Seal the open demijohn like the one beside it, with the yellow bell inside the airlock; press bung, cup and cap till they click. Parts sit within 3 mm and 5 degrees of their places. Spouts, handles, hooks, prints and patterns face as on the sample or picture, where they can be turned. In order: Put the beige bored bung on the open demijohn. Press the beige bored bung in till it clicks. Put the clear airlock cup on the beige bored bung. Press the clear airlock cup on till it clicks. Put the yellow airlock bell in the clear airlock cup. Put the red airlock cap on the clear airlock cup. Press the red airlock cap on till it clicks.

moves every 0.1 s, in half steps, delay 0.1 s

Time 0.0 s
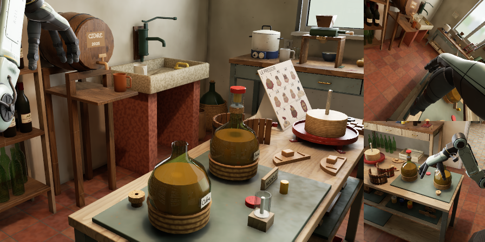C519 R408543507500600500535500594115t519487648i527625649m505626650r484626645e402554424

hold
B504500496
B514500485
B526499470
R507506507 B537499458
R510506507 B543498451
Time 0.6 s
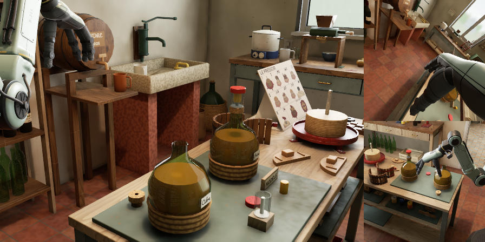C519 R421543513501600500541499591115t519487648i527625649m505626650r484626645e408554429

B546498448
R503498497 B544498451
B538498458
R497498497 B528499468
B516499483
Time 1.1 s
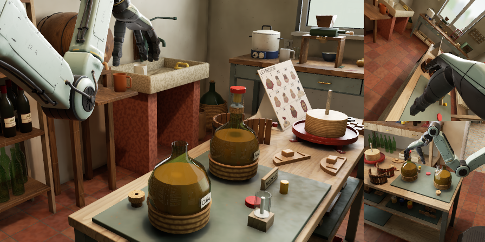C519 R466544527500600500557500582115t519487648i527625649m505626650r484626645e437554446

R491496498
hold
hold
hold
hold
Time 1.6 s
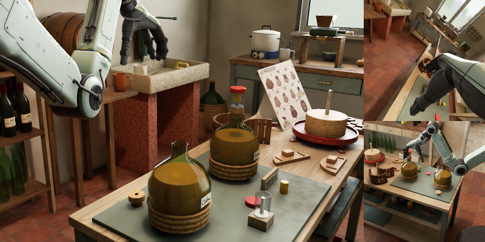C519 R469543527500600500558500581115t519487648i527625649m505626650r484626645e442553449

hold
hold
hold
B500500500
Ri501500500r500492501
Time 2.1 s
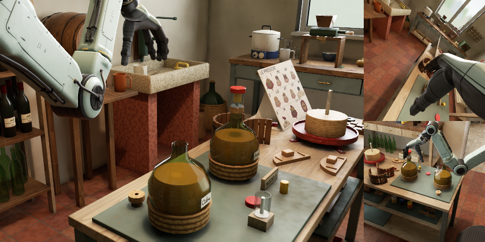C519 R469543527500600500558500581115t519487648i527625649m505626650r484626645e442554449

Ri502500500m501500500r500462497
Ri503500500m502500500r502429468
Rm503500500r502437444
Rr504467442
Rr501493466
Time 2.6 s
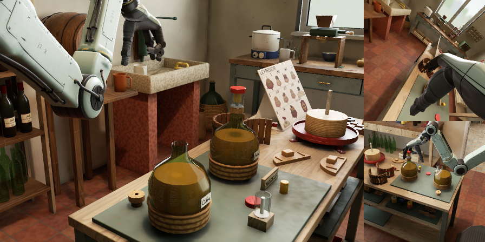C519 R469543527500600500558500581115t519487647i530625649m508626650r486551602e442554449

hold
hold
R499514489t500503501i500494501m500497500
R501530477500498500500t500506501i500491501m500493500
R501550462t500509501i500489500m500490500
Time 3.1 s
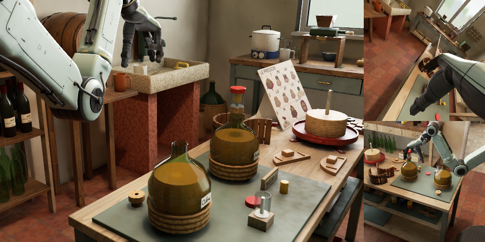C519 R469546526500600500558500582115t520488648i530621650m508624650r486548580e442555448

R500568450500496500500t500510500i500490500m500490500
R501578443500494500500t500510500i500490500m500490500
R500582438500494500500t500511500i500490500m500490500
R500586438500494500500t500511500i500490500m500489500
R500586438499494502500t500511500i500490500m500489500
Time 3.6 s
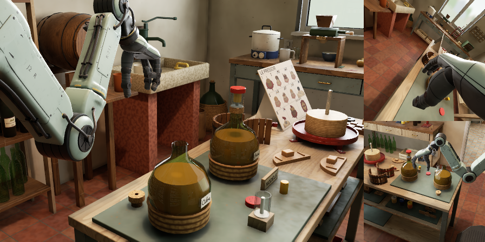C519 R470566511500600501554499584082t520505649i530604650m508607650r486548580e440570430

R500586438499492502500t500511500i500495500m500489500
R502586436500492500500t500509500i500495500m500495500
R502586436500494500500t500503500i500496500m500495500
R500586438500494500500t500502500
R500586438500492500500t500502500r500500499
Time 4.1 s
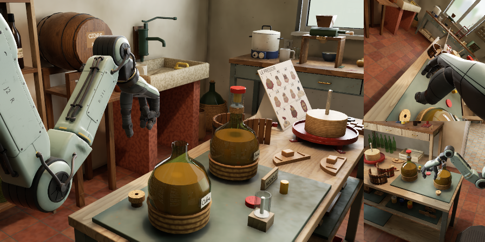C519 R470590493500600501548500588058t520517649i530594650m508595650r486548580e434583404

R500584438500494500500t500513498i500494499m500493498r500500497
R501580440500496500500t500501500i501500500m500499500r501500500
R500572448498496499500
R500556460i500503500m500503501r500500501
R500538472500498500500
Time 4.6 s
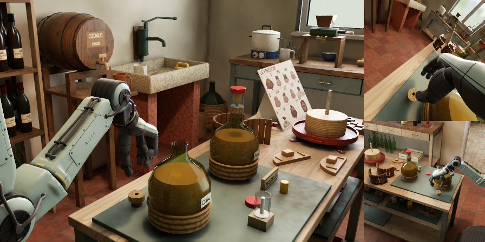C519 R470612477500600500543500590053t520521649i531593650m508592650r487548580e425588380

R500520487
R500506497
hold
hold
hold
R503514497
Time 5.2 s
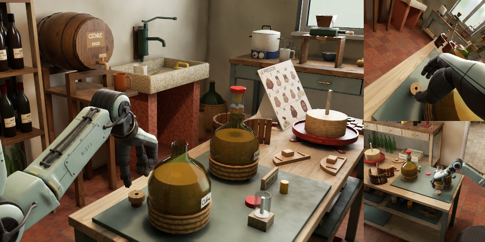C519 R470615475500600501543499590055t520519649i530593650m508593650r486548580e422588375

R502532494
R501546496
R501552498t500503500i500499500m500498500
R500544500t500506500i500495500m500495500
R498530499t500509500i500492500m500492500
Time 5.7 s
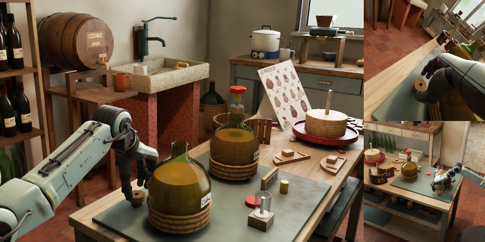C519 R470626474500600500543500590053t520521649i530593650m508592650r486548580e421588372

R498516499t500511500i500490500m500490500
Rt500509500i500490500m500494500
Rt500502499i500501500m500500499
Rt501508497i499499499m500498498r500500497
Rt501514496i499496498m500495497r500500496
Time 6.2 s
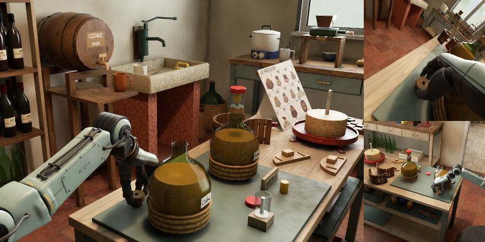C519 R470629474500600500543500590040t520527649i531586650m508586650r486548580e420588371

Rt501513497m500494498
Rt501513498i499492499m500492499r500500497
Ri499493499r500500497
R502498501m500492498r500500497
R500490500r500501497e502492501
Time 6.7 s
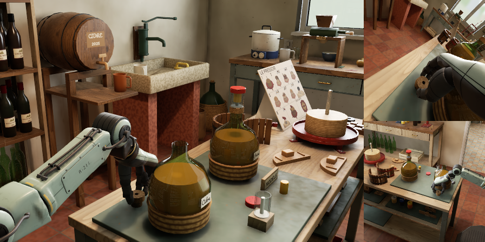C519 R470629474500600500543500590038t520528648i531585650m508585650r486549574e420588371

R500476500r500501497e500476500
R500462500e500462500
R500452500t500514497r500501497e502458501
R500450500e502460501
R500456500e502460501
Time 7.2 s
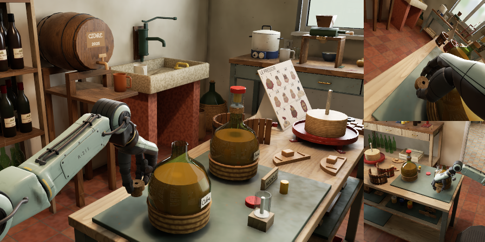C519 R470619474500600501543499590038t520528648i530585650m508585650r486550569e420581371

R500460500r500502498e500460500
R500460500e500460500
R500462500e500460500
R500468500e498460499
R500480500e498466499
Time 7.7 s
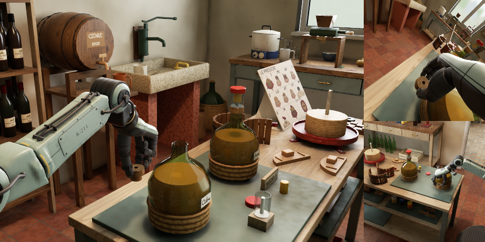C519 R470608474500600501543499590038t520528648i530585650m508585650r486552567e420570371

hold
hold
hold
hold
hold
R503484497500502500500
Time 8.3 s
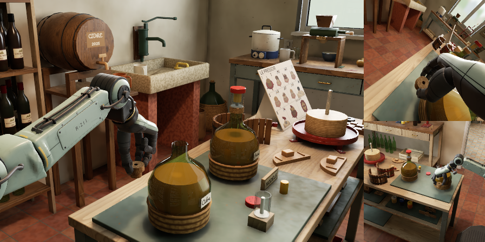C519 R470606474500600500543500590038t520528648i530585650m508585650r486552567e420566371

R507468495500504500500
R512448492500508500500
R519430490500510500500
R526418485500514500500
R531414482499518502500
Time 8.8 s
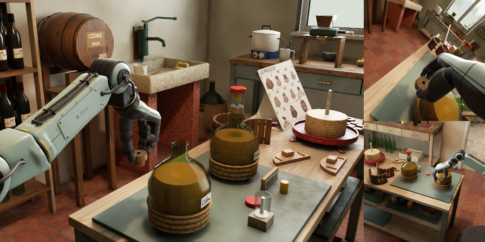C519 R473595472500600501548499588038t520528648i530585650m508585650r486552567e421566373

R538414477497520500500
R545418472497520500500
R554428467499520502500
R564442462500518500500
R568462460498516499500
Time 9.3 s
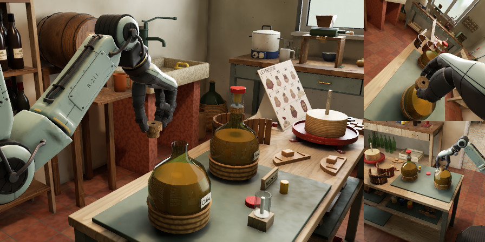C519 R484573465500600501563499578038t520528648i530585650m508585650r486552567e428565382

R565480461497514500500
R550494469498508499500
R532500480498504499500
R516502490
hold
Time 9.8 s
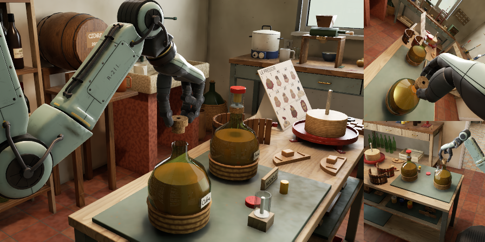C519 R499567456500600501571500571038t520528648i530585650m508585650r486552567e433565385

hold
hold
hold
hold
hold
R499508502
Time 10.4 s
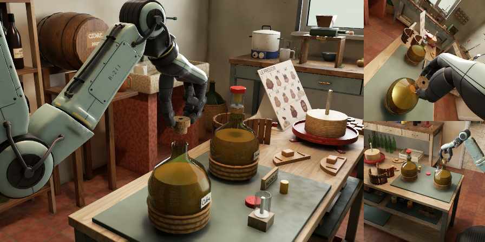C519 R500568456500600500571500570038t520528648i530585650m508585650r486552567e433565385

R499518502
R500522500
R500522500
R500522500
R500522500
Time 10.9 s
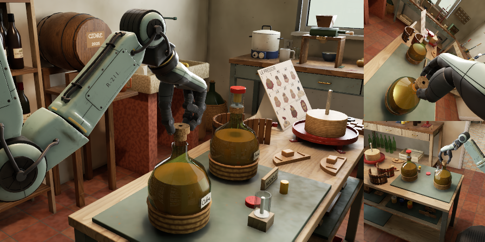C519 R500573456500600500571500570038t520528648i530585650m508585650r486552567e431565383

R500518500
R500514500
R500510500
hold
hold
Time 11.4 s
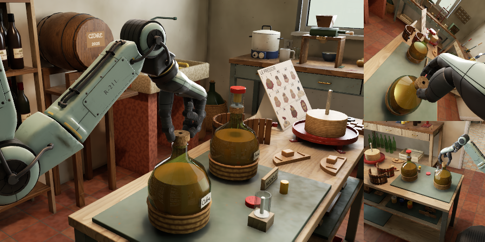C519 R500577456500600500571500570038t520528648i530585650m508585650r486552567e429565381

hold
R500506500t500507499i500497500m500497499
R500512500t500499500i500499500m500499500
R498514499i500501500m500501500
R500512500
R500506500t500499500i500501500m500501500
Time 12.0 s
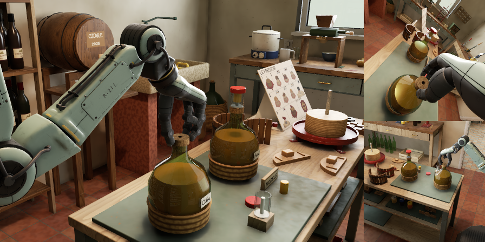C519 R500579456500600500571500570041t520527649i531587650m508586650r486552567e428565380

Ri500501500m500501500
Rt500496500i500504500m500504500
R500498500t500497500
R500486500t500497500i500502500r500498504
R500474500r500498506
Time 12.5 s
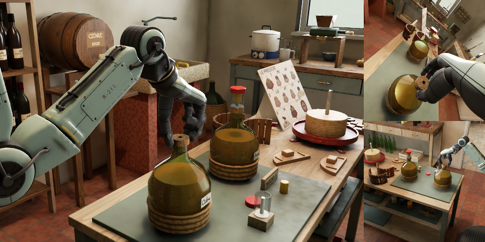C519 R500579456500600500571500570048t520523649i531590650m508590650r486552567e428565380

R498472499r500499506
R495476496r500499507
R485482487r500499506
R474492475r500498505
R471500473
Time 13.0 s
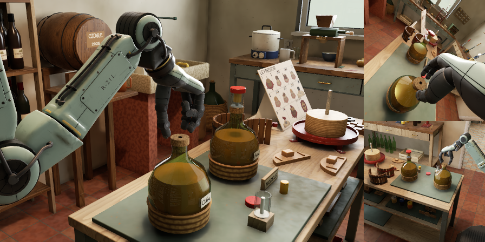C519 R498573454500600500571500570049t520522649i531590650m508590650r486549578e429565381

R475506477
R488514487r500500501
R497520497
R502524501
R500526500
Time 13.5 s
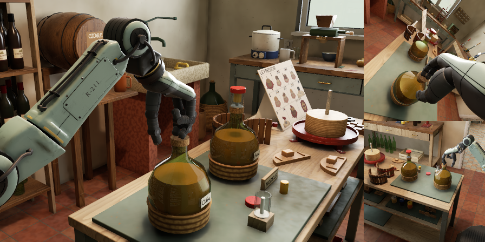C519 R493576450501600501571499570048t520522649i531589650m508589649r486548580e423566376

R498536499
R498542499i500502501
R498548499
R498550499i500503502m500503502
R497550497i500504502m500504503
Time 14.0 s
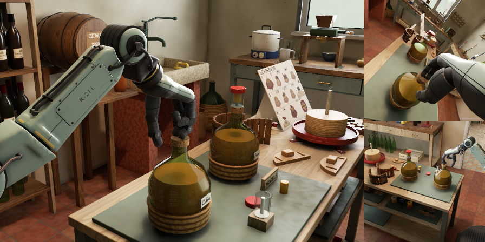C519 R494577450504600505571494570046t520522649i531587649m508587648r486548580e420565373

R497550497i500505502m501505503
Rm501506503
Ri501506502
R498548499i500507503m501507504
R498534499
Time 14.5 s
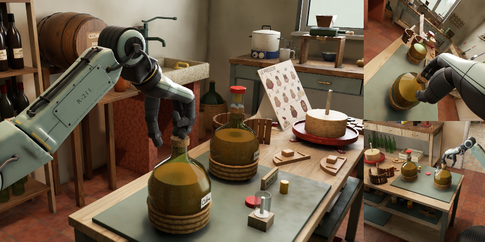C519 R494577450505600506571492570047t520522649i531588649m508588648r486548580e419566372

R503518500m501508504
R527502502i500506501
R556490505i500507501
R584492506t500499500i500503500m500506501
R600502503i500497499m499500499
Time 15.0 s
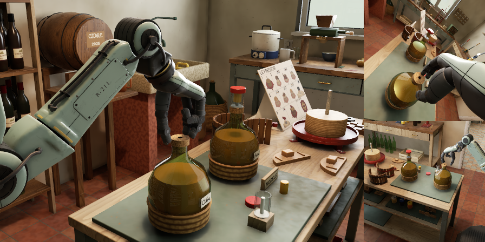C519 R501575451501600501571499571054t520522649i531595652m509595652r486548580e426566378

R600520503m499496498
R594534504i500497499m499495498
R591546504
R590556505
R588562504
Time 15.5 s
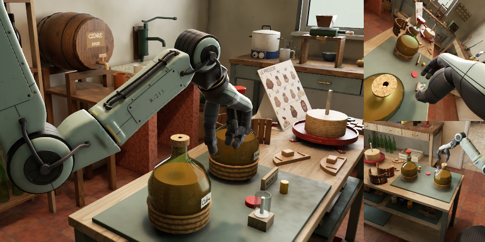C519 R528583451499600500571501571051t519521649i531591650m508591650r486548580e442563387

R584562503
R577560502
R568554503
R551542501
R533530502
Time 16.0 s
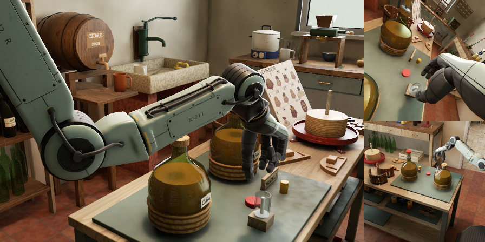C519 R549599452499600500571501571051t519521649i531591650m508591650r486548580e455559391

R514516502
hold
hold
hold
hold
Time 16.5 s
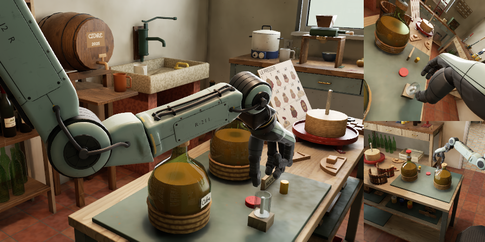C519 R552602452500600500571500570051t520521649i531591650m508591650r486548580e458558391

R500518500
R500534500
R498548499
R500552500t500501500i500497500m500498500
R500546500t500505500i500494500m500494500
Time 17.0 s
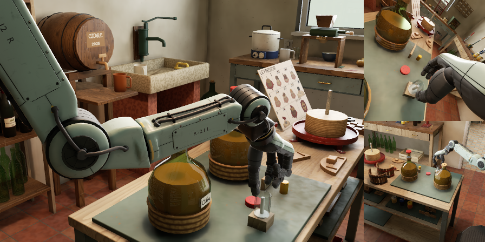C519 R552610452500600500571500570051t520521649i531591650m508591650r486548580e457558391

R500530500t500508500i500491500m500491500
R498516499t500510500i500490500m500490500
Rt500511500i500494500m500495500
Rt500499500i500498500m500499500
Rt501507498i499495498m500496498r500500498
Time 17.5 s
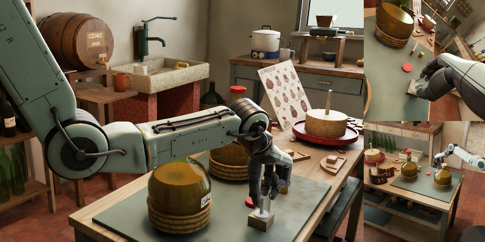C519 R552616452500600500571500570033t519530649i531581651m508582651r486548580e456558391

Rt501515495i499491497m500491496r500500496
Rt502523494i499489497m500489496
Rr500500496
Rt502522494i498488497m500489497r500500497
R500496500r500500497
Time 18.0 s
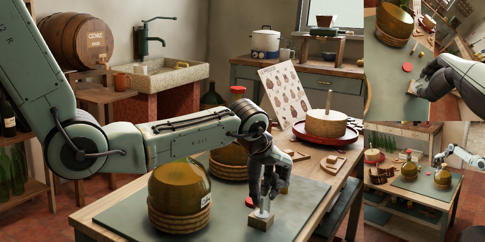C519 R552616452500600500571500570031t519531648i531580650m508581649r486548575e456559391

R500482500r500501497
R500462500
R500436500r500501497
R494416500
R477408502r500501497
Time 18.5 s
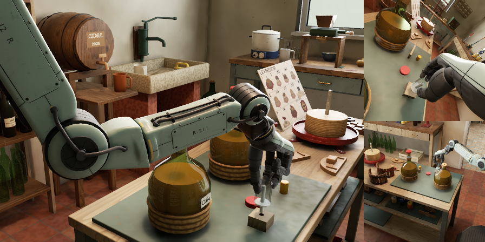C519 R552605452500600500571499570031t519530648i531580650m508580650r486549570e457558391

R456406505
R441410505
R435414505t503522494r500502499
R432414506
R432416506
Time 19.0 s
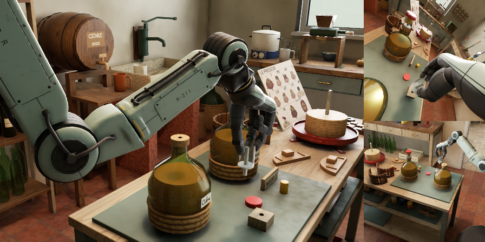C519 R538580453501600500571499570031t520530648i531580650m508580650r486551568e452560391

R431416507
R430418506
R424424506
R417432508
R414450509
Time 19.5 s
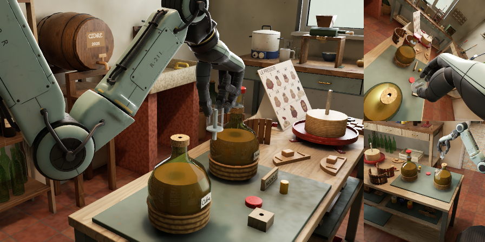C519 R518558455501600500571499570031t520530648i531580650m508580650r486552567e449560393

R415468507
R432488506
R454500505
R476504503
hold
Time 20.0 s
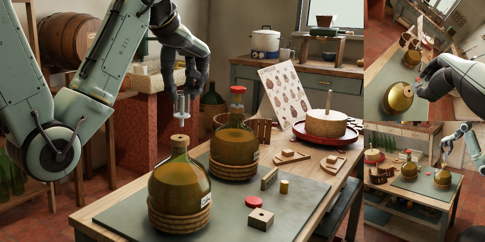C519 R500553456501600500571499570031t520530648i531580650m508580650r486552567e443562394

R500500500
hold
hold
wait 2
R498508499
R496516499
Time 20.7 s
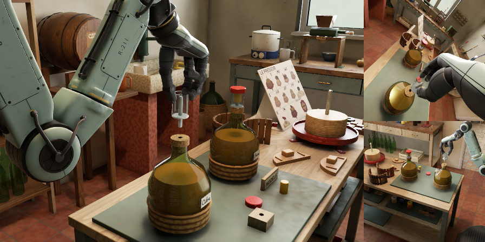C519 R500553456500600500571500570031t520530648i531580650m508580650r486552567e442562394

R497520500
R498520499
R500520500
R500520500
R500522500
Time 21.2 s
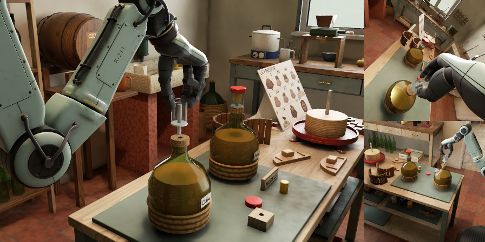C519 R500558456500600500571500570031t520530648i531580650m508580650r486552567e439563391

R498520499
R498512499
hold
R500502500
hold
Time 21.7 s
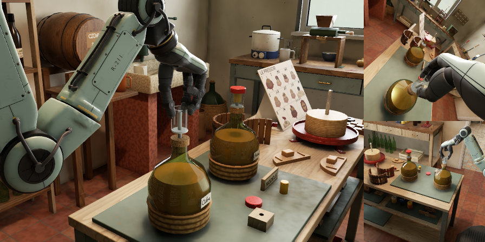C519 R500562456500600500571500570031t520530648i531580650m508580650r486552567e436564388

hold
hold
R498510499t501511498i499494499m500494498
R500518500t499500500i500499500m500499500
R500520500t500499500i500501500m500501500
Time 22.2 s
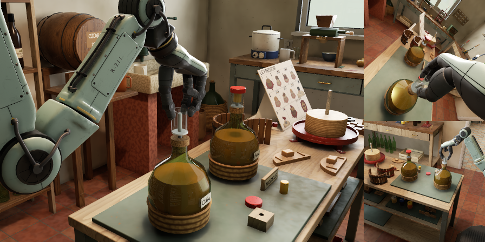C519 R500564456500600500571500570032t520530649i531580650m508580650r486552567e436564388

R500514500
R500508500t500500499i500501500m500501500
R498504499t500499500i500501500m500501500
Rt500495500i500505500m500505500r500500501
R498498499i499507499m500507499r500498505
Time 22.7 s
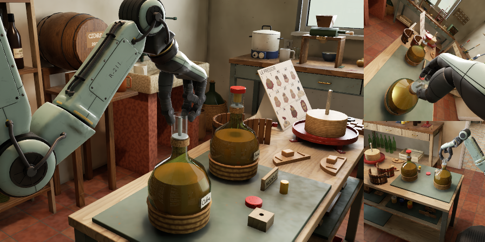C519 R500566456500600500571500570036t519528648i531583650m508583650r486552567e434564386

R500484500t500497500r500499506
R500470500i500502500m500502500r500499506
R502468501r500499506
R502472501t500502500r500498506
R500482500t500506500i500497500m500496500
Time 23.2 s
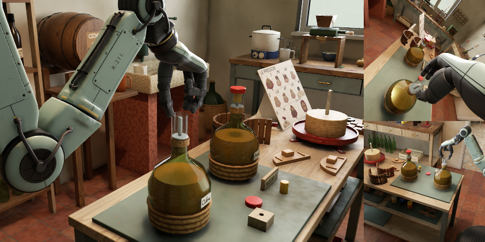C519 R500560456500600500571500570046t519524648i531588650m508589650r486550576e437564389

R498490499t500509500i500493500m500493500
Rt500511500i500490500m500490500
R499500502t500510500i500489500m500489500
Rt500502500i500498500m500498500
R500502500t501516496i499492498m500492497r500500498
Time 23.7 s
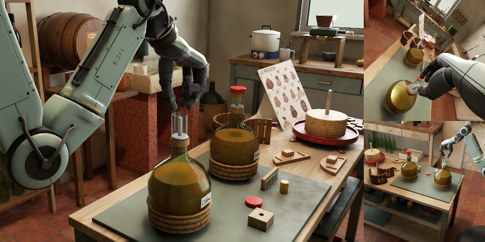C519 R499559456500600500571500570021t520537648i531577650m508577650r486549579e438563390

R500504500t500499500i500497500m500498500r500500501
R500504500t500499500i500499500m500499500r500500501
R500504500t501511496i499493498m499494498r500500499
R500504500t500497501i500499500m500500501r500499500
R500506500t500501500i500499500m500499500
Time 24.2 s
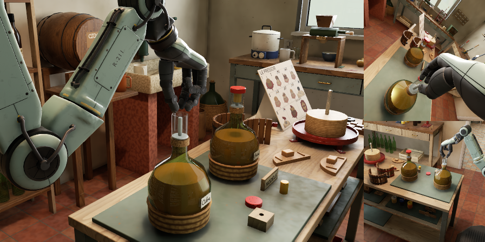C519 R499560456500600500571500570005t520546646i530570648m508571648r486549579e438563390

R500506500t501510497i499495499m500494498r500500498
R500508500t500499500i500501500m500499500r500501500
R500510500t500506498i500497499m500496499r500501498
R500516500t499489504i501505502m500505503r500500502
R498524499t499492503i501505502m500504502
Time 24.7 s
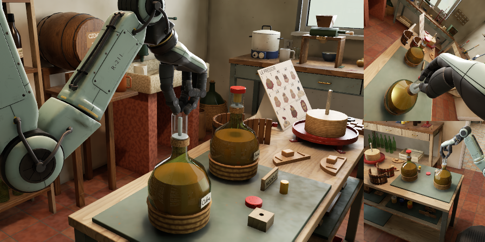C519 R500561456500600500571499570002t520548646i530568648m508569648r486549578e437564389

R497534497i501507502m500505502
R500542497t499493502i501508503m501506503
R498548499t500491502i501509503m501507503
R498552499t500490503i501510504m501508504
Rt500488502i502511504m501510504
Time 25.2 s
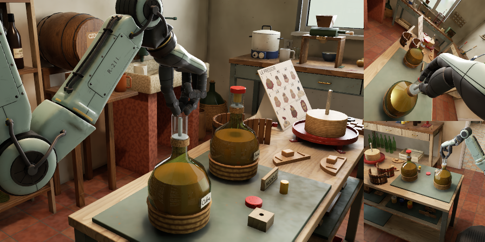C519 R500562456502600503571496570003t520546647i530568647m508568647r486548580e435564387

Rt500487503i502513505m501511505
R498552499t499486503i502514505m501512505
Rt499485503i502516505m501513505
R497550497t500482503i502519505m501515505
R497536497t500479503i502522505m501518506
R501518498t500477504i502524505m501519506
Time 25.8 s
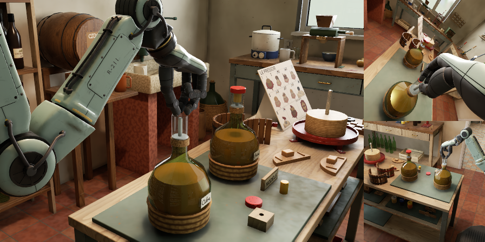C519 R500562456502600504571495570005t520545647i530567648m508570647r486548580e435564387

R521494510t500475504i502524505m501518506
R543474521t499474504i502522503m501515504
R567476533t499496500i500498499m500500499
R584496540500498500500t500506499i499491498m499494497
R592514543500496500500t500509499i499490498m499493497
